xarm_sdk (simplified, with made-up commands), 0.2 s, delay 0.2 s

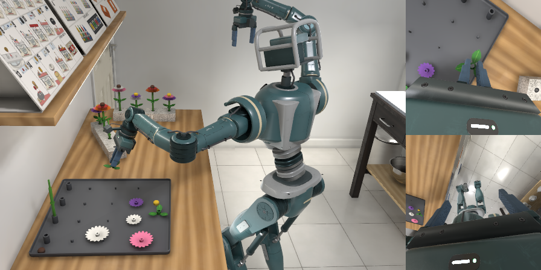R 395 -132 485, 0 0 -100, 0 -100 0, 110. L 343 614 118, 15 42 -90, 94 -35 0, 14. Base. Camera -841 1236 899, 66 -61 -45, -66 -75 4
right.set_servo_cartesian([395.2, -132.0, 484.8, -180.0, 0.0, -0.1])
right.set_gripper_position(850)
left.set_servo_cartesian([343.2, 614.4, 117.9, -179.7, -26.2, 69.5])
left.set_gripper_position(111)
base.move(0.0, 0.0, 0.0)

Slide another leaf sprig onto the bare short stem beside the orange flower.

right.set_servo_cartesian([395.2, -132.4, 484.5, -179.9, 0.0, -0.1])
left.set_servo_cartesian([423.0, 560.1, 144.9, -180.0, -25.8, 57.3])
left.set_gripper_position(0)
base.move(0.1, -0.1, 0.0)
